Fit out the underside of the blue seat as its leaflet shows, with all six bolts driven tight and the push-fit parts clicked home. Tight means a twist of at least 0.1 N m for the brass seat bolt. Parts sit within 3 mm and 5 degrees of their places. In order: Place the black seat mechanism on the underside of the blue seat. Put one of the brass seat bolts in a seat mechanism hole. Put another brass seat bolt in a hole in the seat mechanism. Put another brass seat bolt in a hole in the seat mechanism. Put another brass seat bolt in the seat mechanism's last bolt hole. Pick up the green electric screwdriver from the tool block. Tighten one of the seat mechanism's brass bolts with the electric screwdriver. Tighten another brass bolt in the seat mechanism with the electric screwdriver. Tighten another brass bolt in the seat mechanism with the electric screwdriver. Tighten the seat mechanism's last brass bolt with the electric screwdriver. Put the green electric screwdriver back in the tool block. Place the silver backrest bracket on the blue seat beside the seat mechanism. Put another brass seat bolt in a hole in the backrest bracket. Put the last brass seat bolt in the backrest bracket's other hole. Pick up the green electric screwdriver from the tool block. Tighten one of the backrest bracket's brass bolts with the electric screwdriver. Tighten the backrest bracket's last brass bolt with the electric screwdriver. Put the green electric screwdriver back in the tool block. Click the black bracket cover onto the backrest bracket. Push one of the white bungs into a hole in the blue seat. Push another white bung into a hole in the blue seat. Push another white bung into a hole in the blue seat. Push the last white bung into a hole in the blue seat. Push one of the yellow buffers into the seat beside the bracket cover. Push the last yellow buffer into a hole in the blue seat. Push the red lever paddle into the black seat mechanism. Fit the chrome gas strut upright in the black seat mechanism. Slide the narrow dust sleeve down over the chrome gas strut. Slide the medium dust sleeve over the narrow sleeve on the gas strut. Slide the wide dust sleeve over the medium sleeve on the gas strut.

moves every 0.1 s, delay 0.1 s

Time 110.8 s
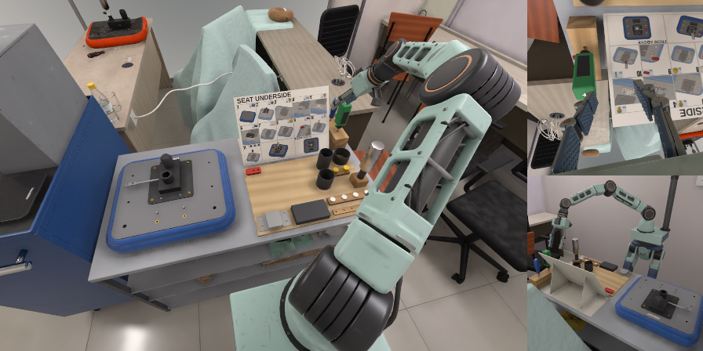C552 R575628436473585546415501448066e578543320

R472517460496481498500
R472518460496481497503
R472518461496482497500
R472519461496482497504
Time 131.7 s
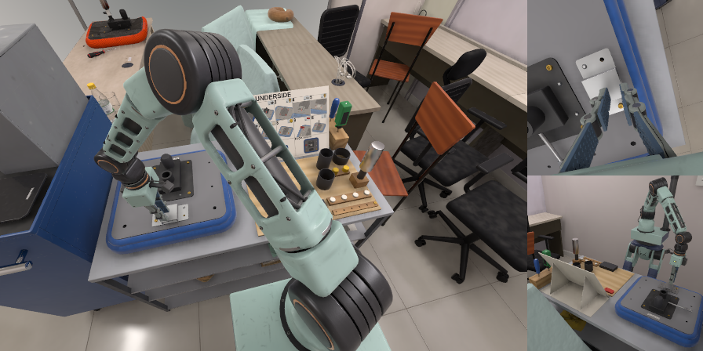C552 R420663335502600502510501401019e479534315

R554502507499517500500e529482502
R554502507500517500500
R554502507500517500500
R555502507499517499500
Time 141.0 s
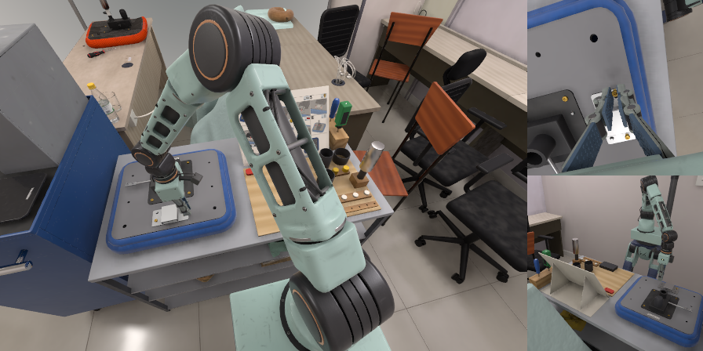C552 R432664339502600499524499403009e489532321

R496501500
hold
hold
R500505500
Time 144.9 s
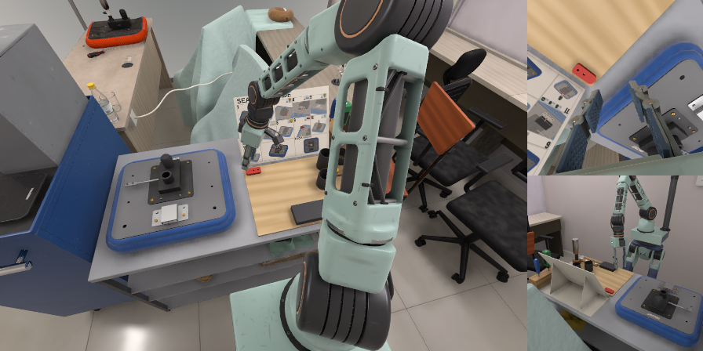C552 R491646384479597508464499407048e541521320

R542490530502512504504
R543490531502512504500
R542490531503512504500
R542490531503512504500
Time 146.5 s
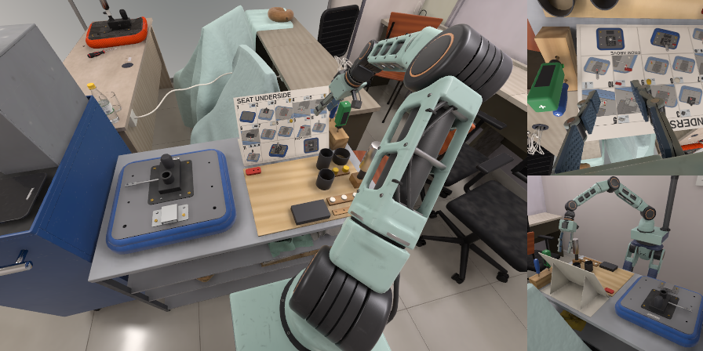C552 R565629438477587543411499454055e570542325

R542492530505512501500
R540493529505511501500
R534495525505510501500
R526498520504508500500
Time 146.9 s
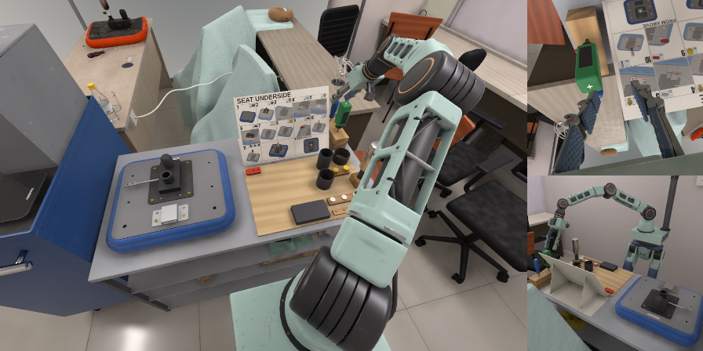C552 R583626451482583552405499470055e571553331

R516501513503505500500
R508501506
R502500502501501499500
hold
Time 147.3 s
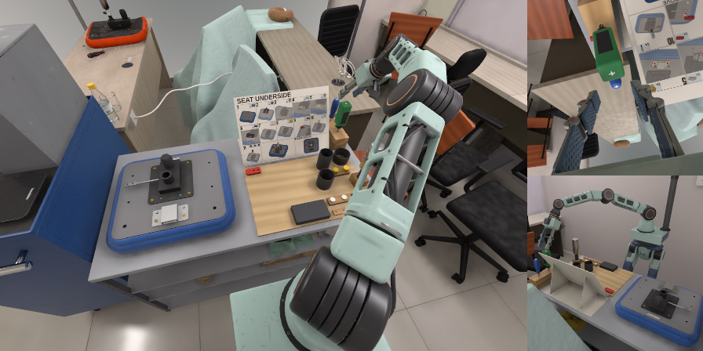C552 R589626455485582556403499476055e571557333

hold
R501515501
R501530501499500500500
R501539501
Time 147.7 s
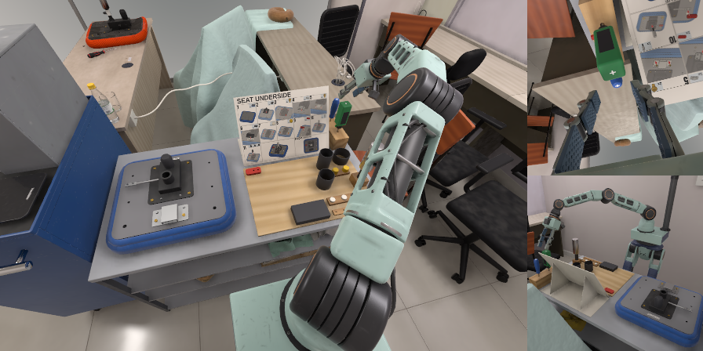C552 R589630456486582556403500476055e572560335

R500536501
R500529499
R500519500
R500509500
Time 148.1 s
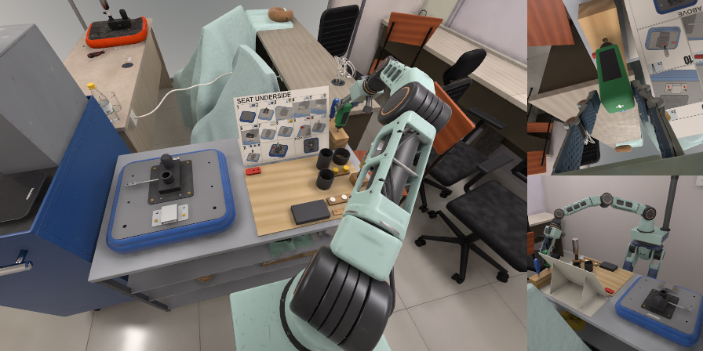C552 R589644456486582555403500476055e573566336

hold
hold
R500500500500500500460
R500500500500500500460
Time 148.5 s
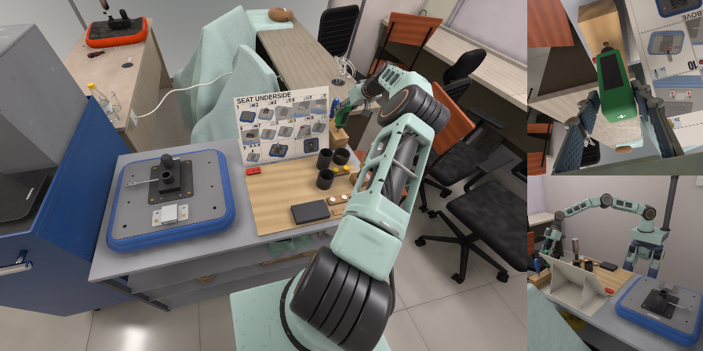C552 R589645456486582555403500476055e573566336

R500500500500500500460
R500500500500500500460
R500500500500500500490
R500500500500500500490
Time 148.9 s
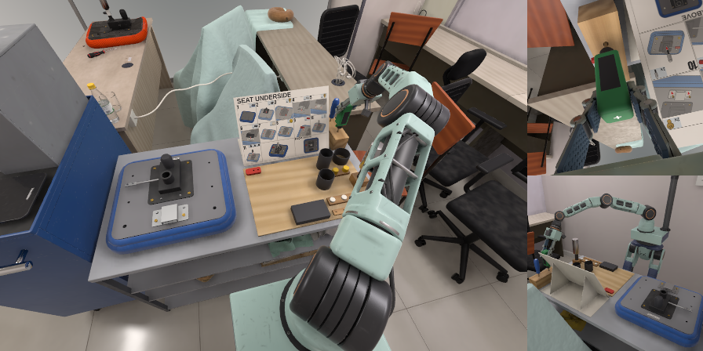C552 R589645456486582555403500476041e573566336

R500499500500500500490
R500491500
R500482500
R500474500
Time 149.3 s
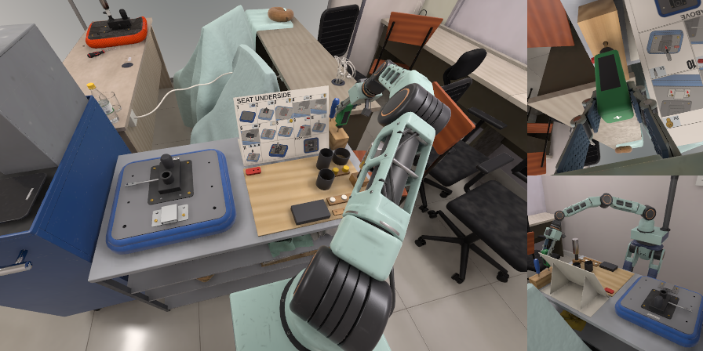C552 R589642456486582555403499476041e572564335

R500473500
R500474500
R500475500
R500477500
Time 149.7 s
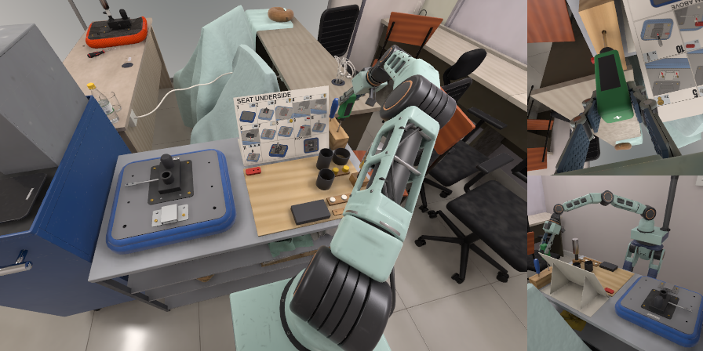C552 R589631456486582555403500476041e571560334

R500480500
R500488500
hold
hold
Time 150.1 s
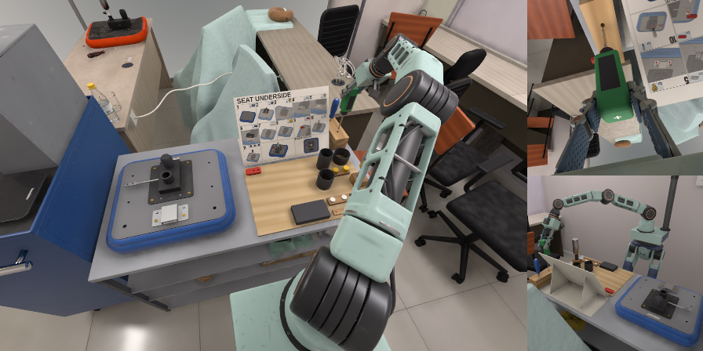C552 R589626456486582555403500476041e570559334

R500499499
hold
hold
R490493493
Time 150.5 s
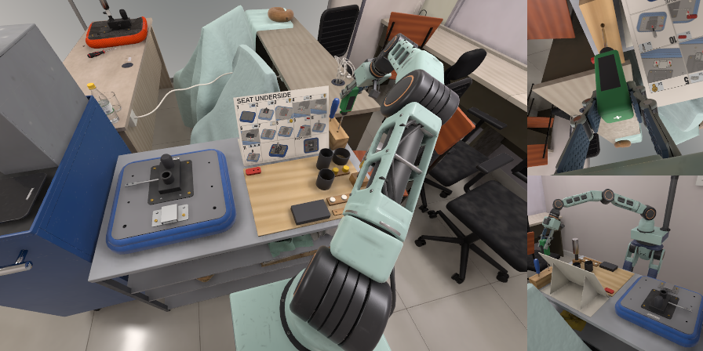C552 R589626456486582555403500476041e571558334

R479487486
R467484478
R459489472
R455493470
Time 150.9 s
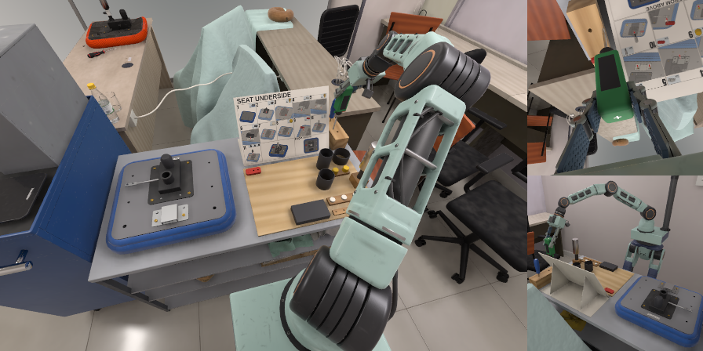C552 R576621447487582556403500477041e568540325

R455494470
R454495470499497500500e488471479
R455497470499494500500e492476480
R455497469499489501500
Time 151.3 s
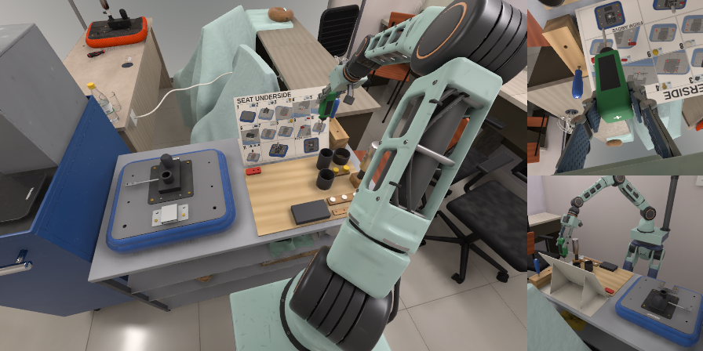C552 R556620434485582556404501473041e562525315

R454497469499485501500
R454498470499482500500
R454498470499482500500
R455497470499483500500
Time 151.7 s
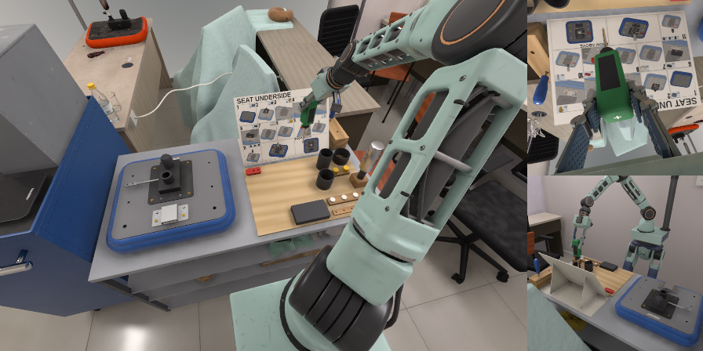C552 R537619421473582550413501451041e562520308

R454498469499482501500
R454498470500482501500
R455499471500483501500
R455499470500483500500
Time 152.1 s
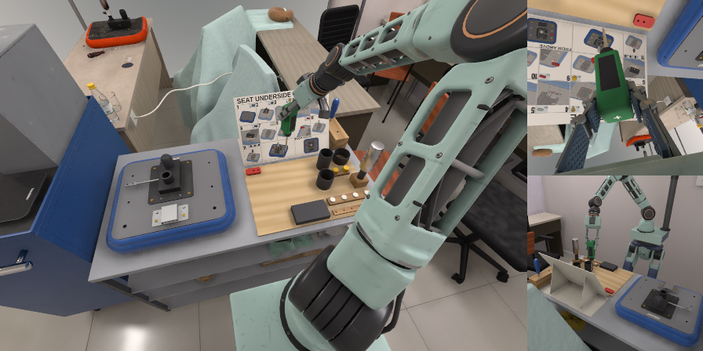C552 R517618408460582542428500431041e563518304

R454499470500483500500
R454498470500482500500
R455498470499483500500
R455499469499483500500
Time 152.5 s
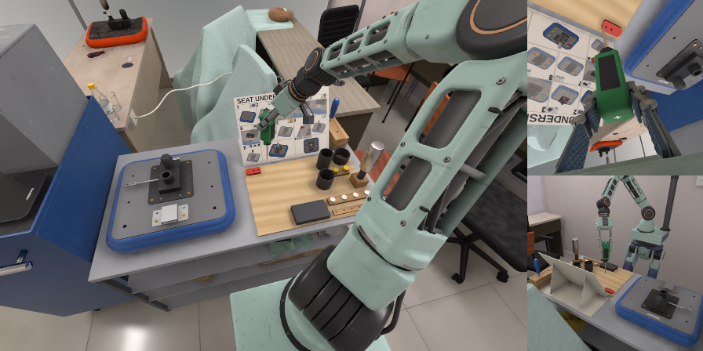C552 R497618394452582530448500415041e562517304

R454499470500483501500
R454499469500483501500
R455499469500483500500
R455500469500483500500
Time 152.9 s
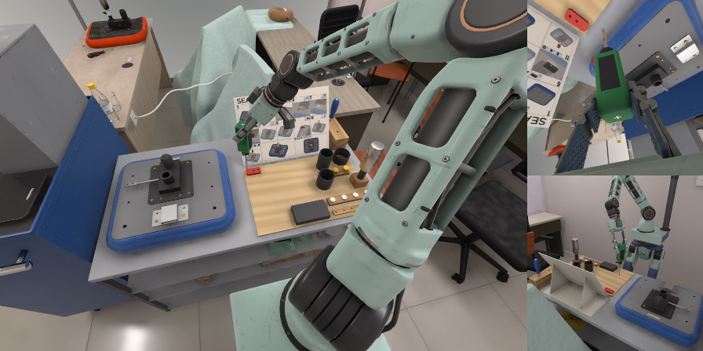C552 R477618381446582517471501404041e559517306

R454500470500483500500
R455499470499483501500
R456499470500483501500
R456500470500483500500
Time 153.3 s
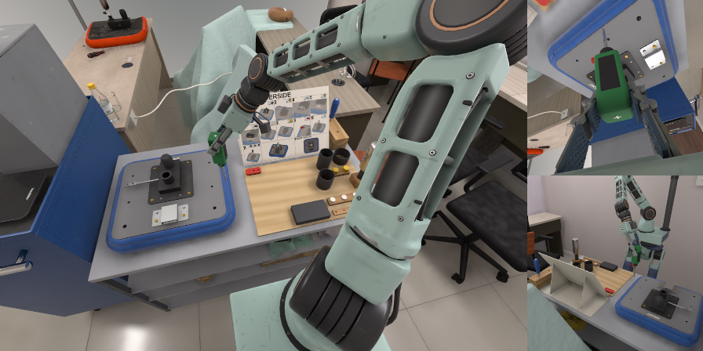C552 R458618368443582502497500400041e554519312

R455500470500483500500
R455500470500483500500
R456501470500485501500
R455501469500490501500
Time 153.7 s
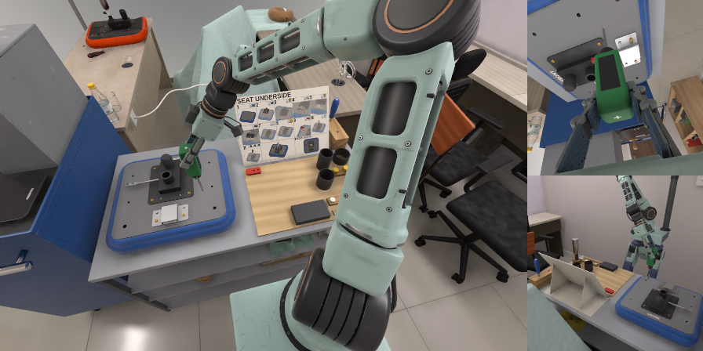C552 R438619355444582488521500402041e543522320

R455502470
R455502470
R456503470
R459505473
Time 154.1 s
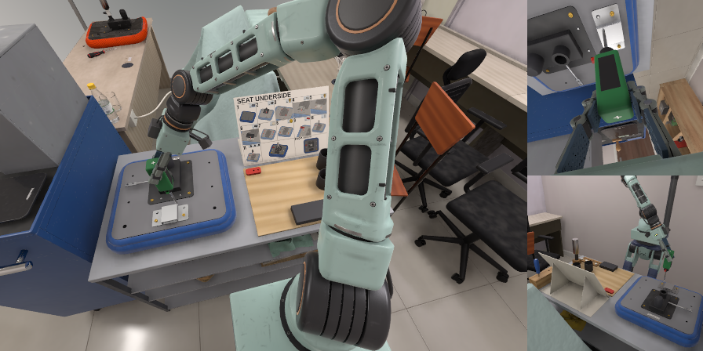C552 R418621341444582486525500403041e529521322

R464507476
R473508482
R483509488
R492505495
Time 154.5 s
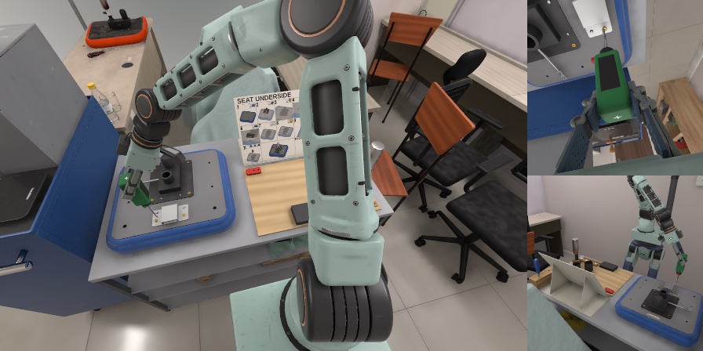C552 R406625333444582486524500403041e518522322

hold
hold
hold
R501500500
R501502500
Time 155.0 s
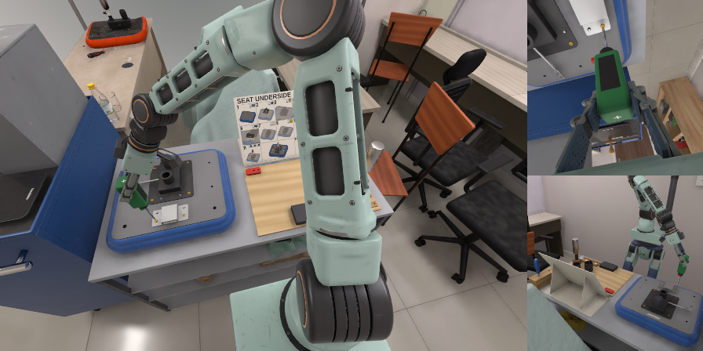C552 R405625333444582486524500403041e517522322

R501504500
R500505500
R500505500
R501505500
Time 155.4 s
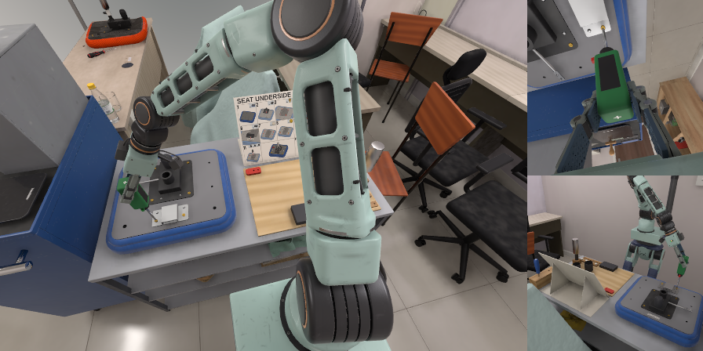C552 R405627333444582486524500403041e517523323

R501506500
hold
hold
hold
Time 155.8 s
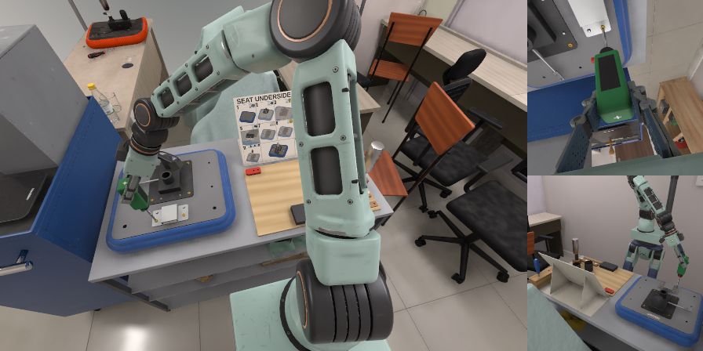C552 R405627333444582486524500403041e516524323

R501505500
hold
hold
hold
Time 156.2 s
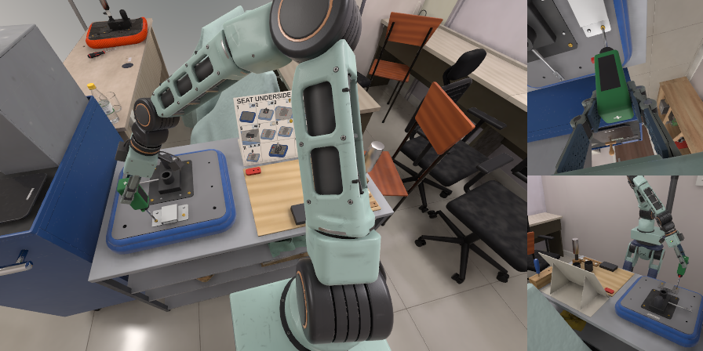C552 R405627333444582486524501403041e516523323

R501505500
hold
hold
R501506500
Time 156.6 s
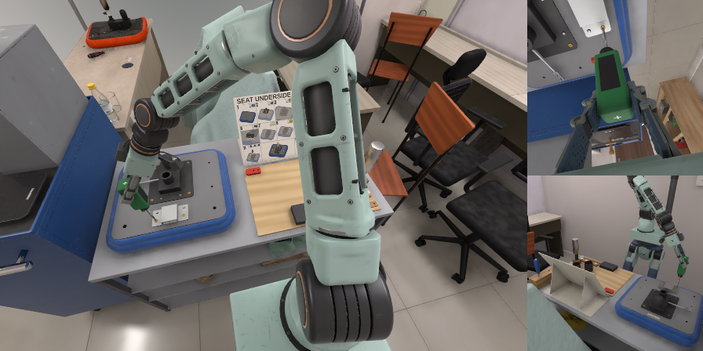C552 R405627333444582486524501403041e516523323

hold
R501505501
hold
R501505500
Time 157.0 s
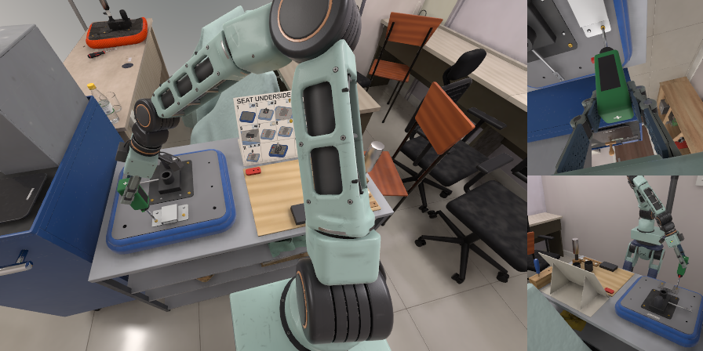C552 R405628333444582486524500403041e517524323

R501505500
hold
hold
R501505500
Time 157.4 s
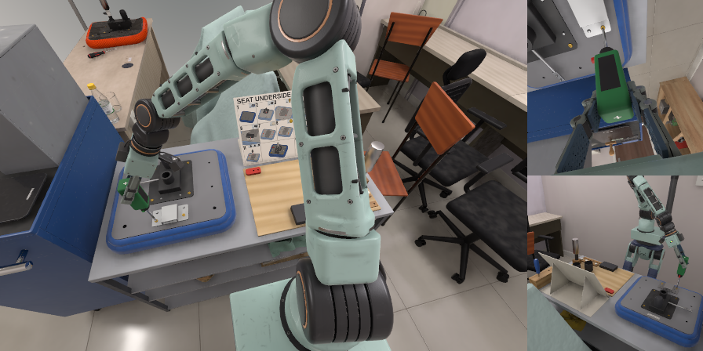C552 R405628333444582486524501403041e516524323

hold
R501506500500501499500
hold
R501505500
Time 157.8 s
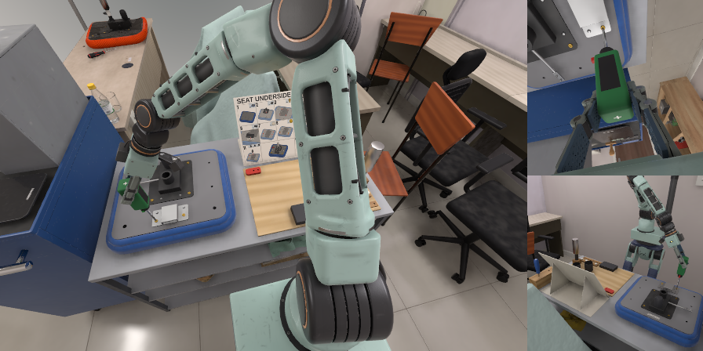C552 R405628333444582487524501403041e516524323

hold
hold
R501505501
hold
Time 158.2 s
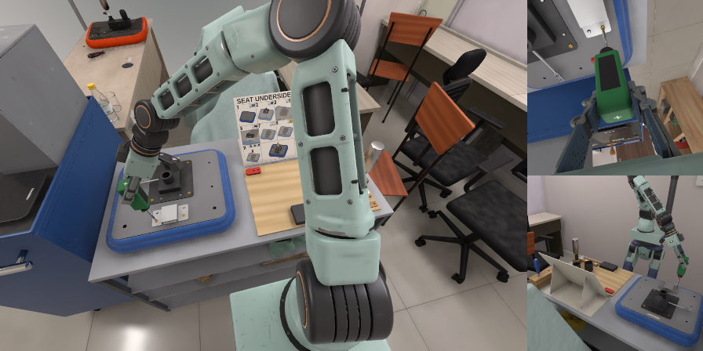C552 R405628333444582487523501403041e516523323

R501506500
R501505500
hold
hold
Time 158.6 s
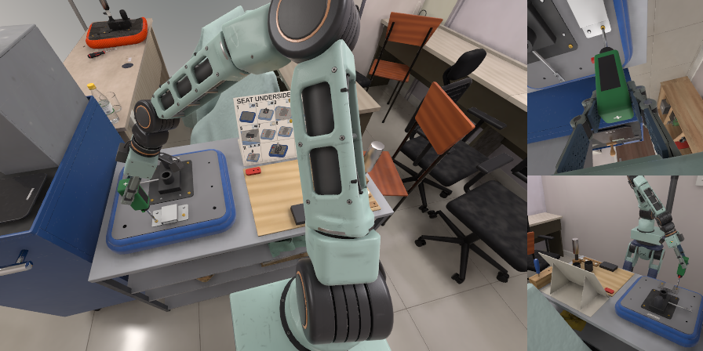C552 R405628333444582487523501403041e516524323

R501506500500500500500
hold
R501505500
hold
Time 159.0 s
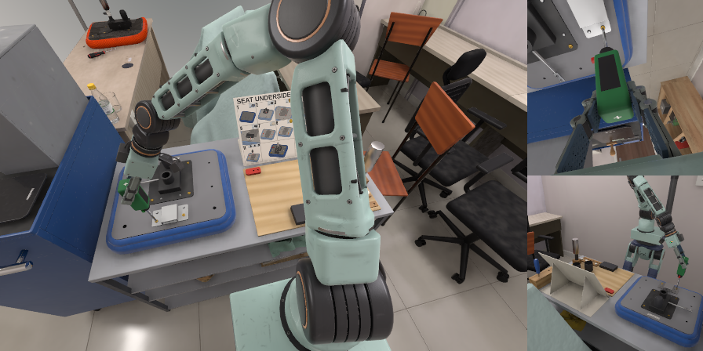C552 R405628333444582487523501403041e516524323

hold
R501505501
hold
R501505501
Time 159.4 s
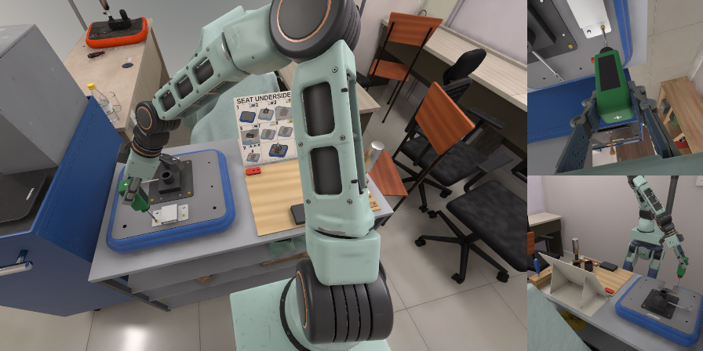C552 R405629333443581487524501403041e516524324

hold
R501505501500501499500
hold
hold
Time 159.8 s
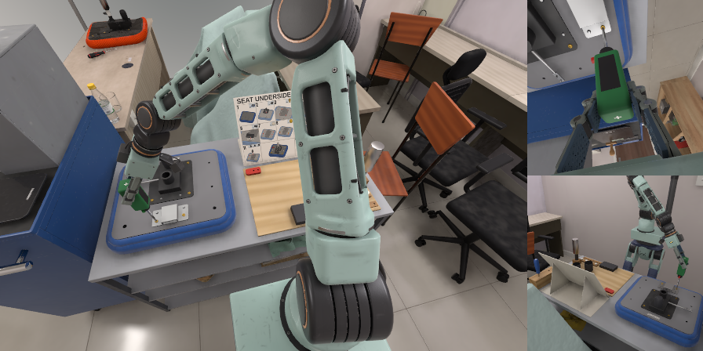C552 R405629333443581487524501403041e516524324

hold
hold
R501505501
hold
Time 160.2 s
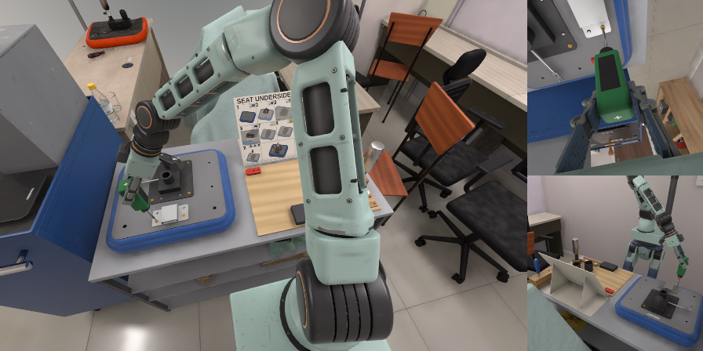C552 R405629333444582486525501403041e516524324

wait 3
R501506501
hold
hold
R501504501500501499500
R501502501500499499500
R501499500500498499500
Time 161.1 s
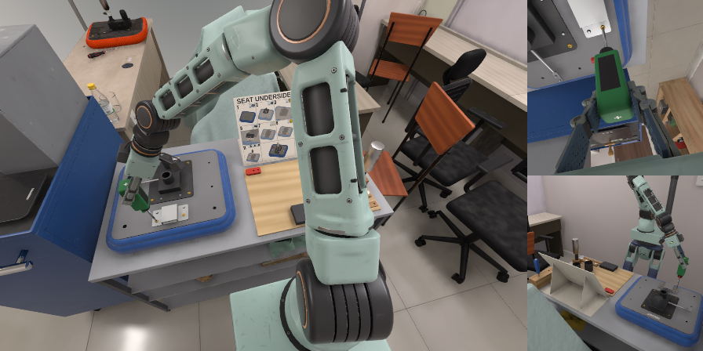C552 R405629333444582486525501403041e517525324

R501495500500497499500
R501489500
R501484500
R500488500
